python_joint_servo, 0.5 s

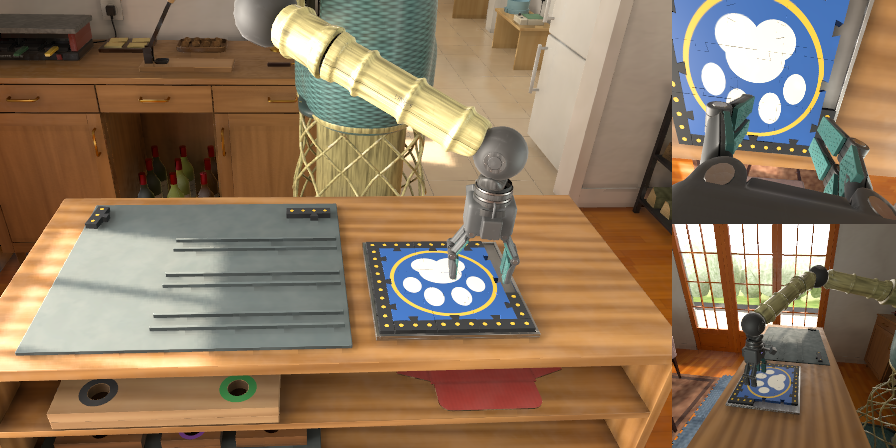R joints 102 1 64 74 -71 -69 72, 796 207 82, 1 0 -100, 8 100 1, 82. Torso joints 682. Base. Camera 1680 -41 725, -85 -2 -53, -3 100 2
arm.servo_j([1.780, 0.015, 1.114, 1.291, -1.233, -1.200, 1.249])
arm.gripper.move(0.082)
torso.move(0.682)
base.move(0.000, 0.000, 0.000)

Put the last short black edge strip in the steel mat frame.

arm.servo_j([1.861, 0.233, 1.040, 1.573, -1.261, -1.128, 1.492])
